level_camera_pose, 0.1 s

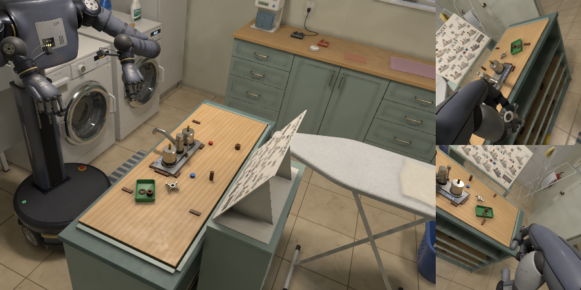R -458 648 979, 1 100 0, 88 0 -48, 21, tips 16 22 107, 17 71 108, 6 44 74, -10 40 66, -22 38 59. L -284 747 1328, 0 100 0, -54 0 84, 7, tips 15 -31 124, 15 -61 125, 7 -45 62, -10 -43 56, -22 -42 51. Base. Camera 1774, 7 58 81, 99 -12 0
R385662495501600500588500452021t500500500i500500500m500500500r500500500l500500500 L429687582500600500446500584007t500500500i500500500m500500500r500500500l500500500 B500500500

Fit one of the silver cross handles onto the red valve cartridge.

R386662494500600500588500452021l501500499 L430687581500600500446500584000t501489497i502512496 B531500500
